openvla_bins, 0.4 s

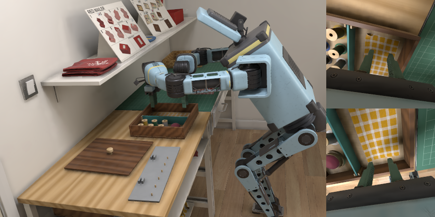R 121 -24 1792, 11 93 36, 31 -38 87, 34. L -51 -27 1851, 11 92 38, 32 -39 86, 34. Base. Camera 749, -11 -92 -37

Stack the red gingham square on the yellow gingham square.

128 128 128 128 128 128 78 128 128 128 128 128 128 78 128 93 128
